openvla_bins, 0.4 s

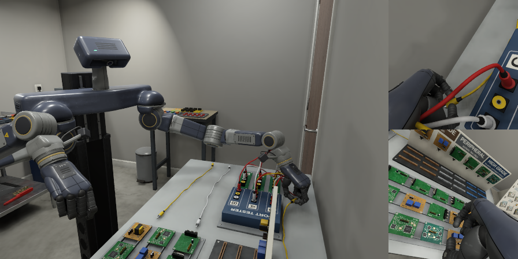R -264 205 590, 0 97 26, 82 14 -55, 10, tips 17 29 107, 18 64 108, 7 43 74, -10 41 66, -21 39 60. L 358 264 907, 0 97 25, -65 -19 74, 0, tips 15 -38 105, 19 -57 108, 6 -44 63, -10 -42 57, -22 -42 51. Base. Camera 508, 0 -97 -26

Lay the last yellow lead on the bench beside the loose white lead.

128 128 128 128 128 128 27 128 128 128 128 128 128 128 128 128 128 128 128 128 128 128 126 77 102 119 120 116 1 128 128 128 128 128 128 128 128 128 128 128 128 128 128 128 128 128 128
